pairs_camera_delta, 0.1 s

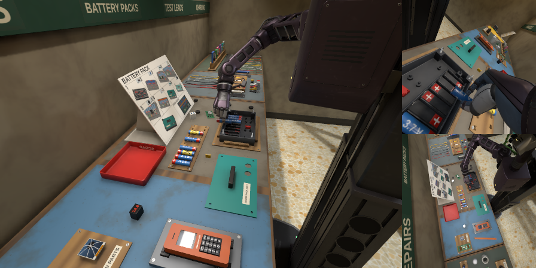R 99 -61 831, 2 81 58, -24 57 -79, 6, tips 13 26 104, 13 51 104, 6 38 53, -8 34 48, -18 35 43. Base. Camera 1266, -1 -84 -54

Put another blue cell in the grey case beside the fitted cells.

position x=+36 y=-11 z=+25 rotation rx=+0.6 ry=+0.3 rz=-0.1 grip=-6 thumb thumb_x=+1 thumb_y=+16 thumb_z=-5 index index_x=+2 index_y=-14 index_z=-5 middle middle_x=+0 middle_y=+0 middle_z=+0 ring ring_x=+0 ring_y=+0 ring_z=+0 little little_x=+0 little_y=+0 little_z=+0 | base forward=+0 left=+0 turn_left=+0.0
